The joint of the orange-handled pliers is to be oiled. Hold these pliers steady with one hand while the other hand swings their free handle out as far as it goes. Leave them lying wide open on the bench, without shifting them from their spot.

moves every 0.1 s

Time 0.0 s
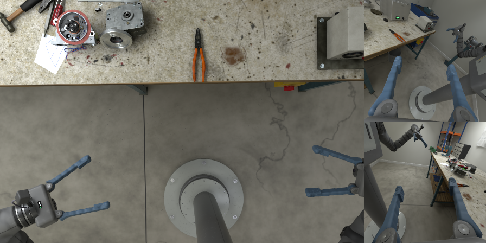C591 R587692210403522507500468595124e648732143 L440682205586537536548470418124e393711118

R500500500500500500460 L500500500500500500460
R496501505500501499460 L503502505501501501460
R491504511499503496460 L509505514502502504460
R482508522498505493500 L517510527504503507460
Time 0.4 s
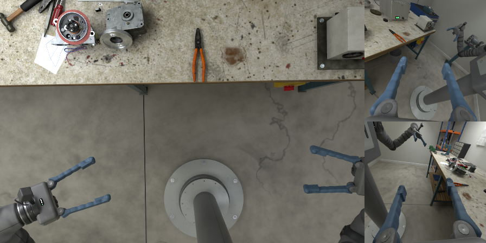C591 R586692212403525509501469595098e648732144 L441683208585539535547472417085e393711119

R475512531497507490460 L524514539505504510460
R469515540497508489460e494495530 L529519548506504511460
R465518545497509488460e490494535 L532522555506505512460e495480544
R463520549497510487460e487494538 L534525559507505512460e501485551
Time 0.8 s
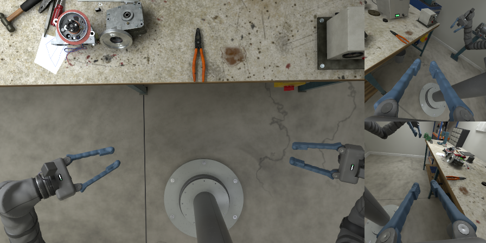C591 R575697225408537515504472596024e646730153 L451689223582547532545482413011e389704130

R462521550498510487469e485492539 L534526561507505512500e508491557
R462522550498510487500e483492540 L535527561507504512500e516497559
R462523550498510487500e481491540 L535528561507504512500
R463524550497510487500e478490540 L535529561508504512500
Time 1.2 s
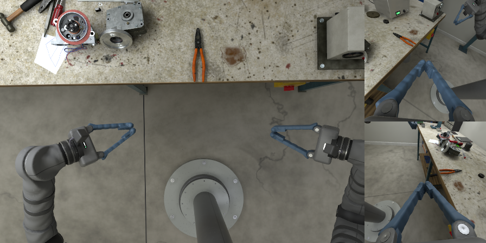C591 R563705241417550523510473596000e641727166 L461698243577556531541494409000e393701149

R463524549497510487500e476490540 L535530561508505513500
R463525549497510487500 L535531560508505513500
R463526548498510487500 L536532560507505513500
R462527547498509489500 L537533559506504511500
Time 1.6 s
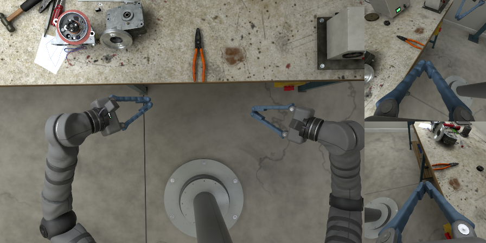C591 R550713256428563529516475595000e633723179 L472708263570564531535506407000e403701168

R462527547499508491500 L537534558506503509500
R461528545499505494500e468489529 L538535557504502507500
R460529545500503496500e472487527 L539536555
R462529542e473488523 L539535552
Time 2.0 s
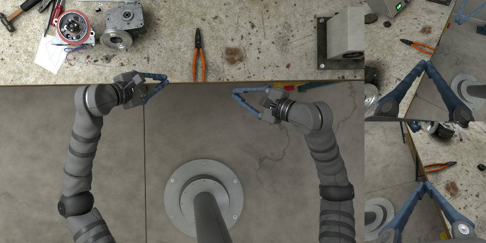C591 R537722271434568531519475595000e622719189 L484720281567568531532512406000e416701183

R464528539 L537533548
R468525532 L533529540
R472521527 L529526533
R478516520 L523520525
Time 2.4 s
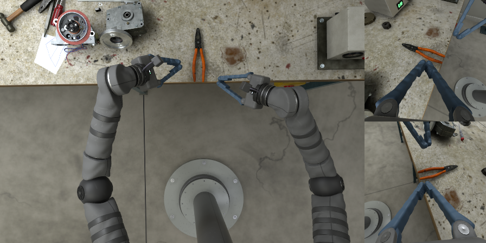C591 R527730281434568532519475595000e613717195 L494729294566568531532512406000e431701193

R484512514 L517515518
R490508509 L510509511
L505505505
L502502502
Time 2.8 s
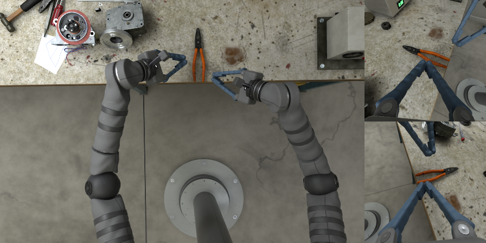C591 R523732284434568532520474595000e608716196 L497732298566568531532512406000e437700197

hold
hold
L501500501
R496501501 L508502502501500500500
R491502502 L516504505
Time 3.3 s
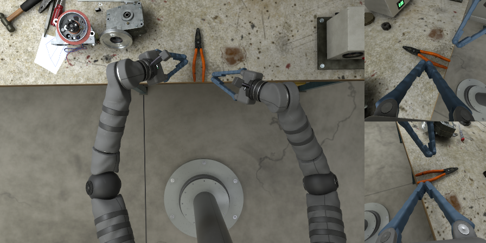C591 R523732284434568532520474595000e608716196 L498732299566568532532513406000e438700197

R484504504 L524508507
R478505506e488493508 L527510508e524503507
R475507507e485492508 L526512507
R474508508 L521513506
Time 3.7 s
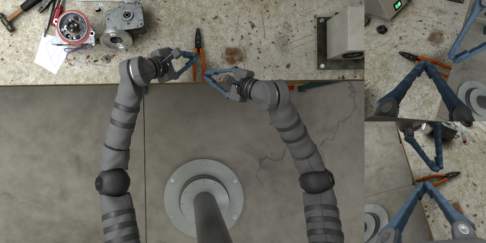C591 R516734286434568532520474595000e604715198 L507736301566568532532513406000e444701199

R475510507 L513515504
R479509506500501500500 L506517502
R483509505 L502518501
R488508503 L500517500
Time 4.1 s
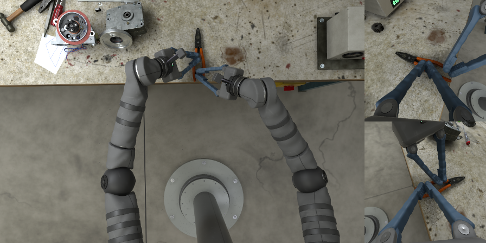C591 R509737288434568532520475595000e598714200 L509740302566568532532513406000e448702200

L500512500
L500512499
hold
R500501501 L500512499
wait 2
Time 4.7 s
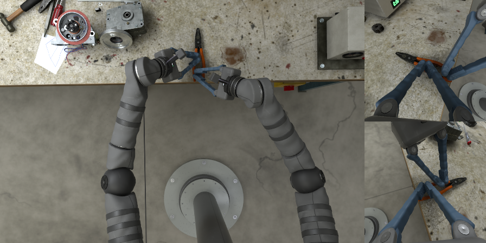C591 R508738288434568533520474594000e596714200 L509741302567567533532514406000e448702200

hold
hold
R500501501
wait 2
R499506502
R499511502500499501500
R499514502
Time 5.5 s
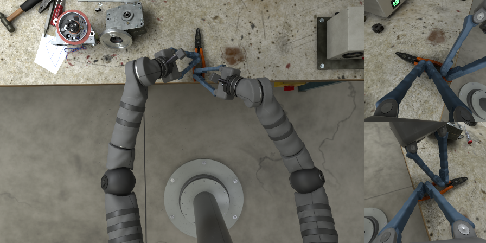C591 R508740288434568532520474595000e596714200 L509741302567567533532514406000e448702200

R500512501
R502507501
R505504501
R511502501
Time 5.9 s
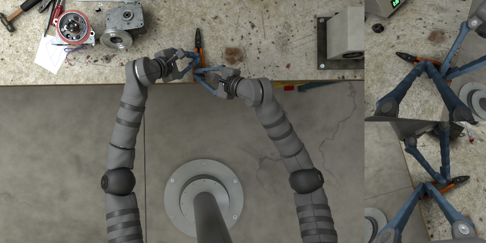C591 R508742288434567532520474595000e596715199 L509741302567567533532514406000e448702200

R517501502
R523501504
R527501506
R527501508
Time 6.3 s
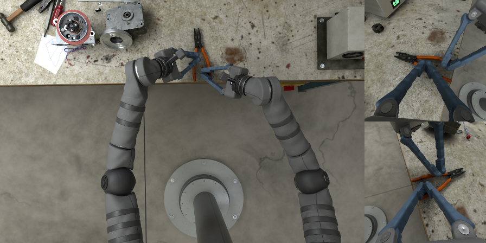C591 R515742290434567532520474595000e600715199 L509741302567567533532514406000e448702200

R527501510e510497501
R523501510
R519501510
R514501508
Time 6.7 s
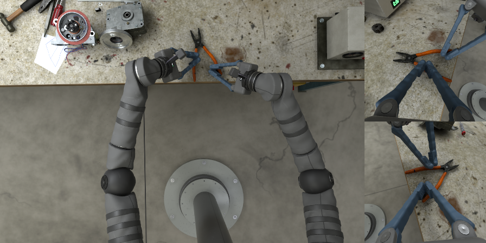C591 R523743293433567532520474595000e603714199 L509741302567567533532514406000e448702200

R510501506
hold
hold
hold
hold
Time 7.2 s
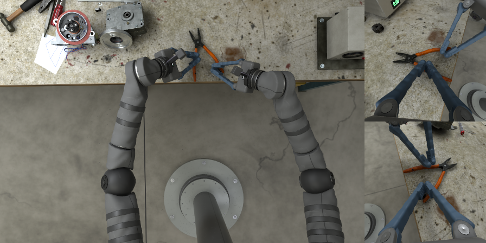C591 R524742293433567532519475595000e604714199 L509741302567567533532514406000e448702200

R501497501 L499509499
R499493501 L500505500
R498483501 L500497500
R498474499500500499540 L499488500500500500540
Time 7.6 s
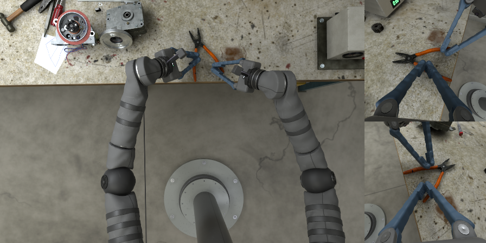C591 R524740294434567532520475595000e604713200 L509740302566568532532513406000e448702200

R504465494500500500540 L497475497500500500540
R512459487499500500540 L493462492500500500540
R521457478499500500540e529494497 L486456483500500500540
R526458472499500500540e534496493 L479453474500500500540
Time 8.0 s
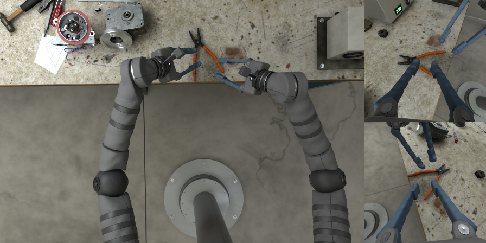C591 R528726289434568532520475595047e610709201 L506729299566568533532514406044e443700199

R528462468500500500540e536499489 L474456467500500500540
R528468468500500500540e535499488 L472461464500500500540e459501481
R524476473500499500536 L475470468499501500538
R518484480 L480478474
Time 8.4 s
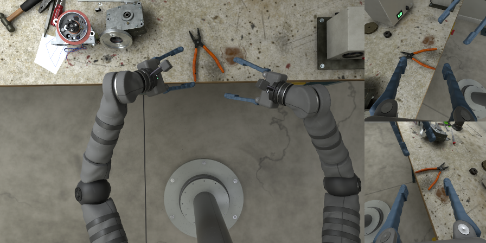C591 R537716280434568533520474594100e621709197 L498716288566568533533514407100e429700193

R510491488 L488487484499501499500
L494494492
hold
hold
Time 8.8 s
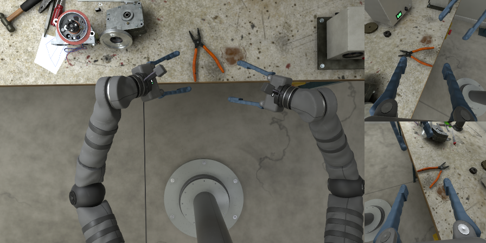C591 R538715278434568532520475595100e624709196 L496714285566567532532513406100e426700191

hold
hold
hold
hold
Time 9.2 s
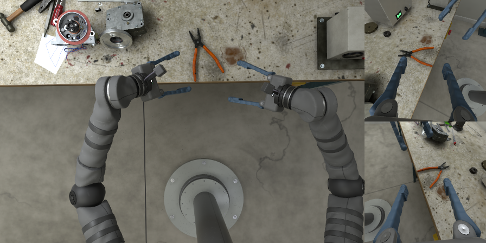C591 R538715278434568532520475595100e624709196 L496714285566567532532513406100e426700191

hold
hold
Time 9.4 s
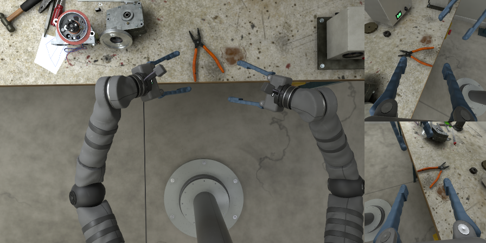C591 R538715278434568532520475595100e624709196 L496714285566567532532513406100e426700191

hold
hold
hold
hold
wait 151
done
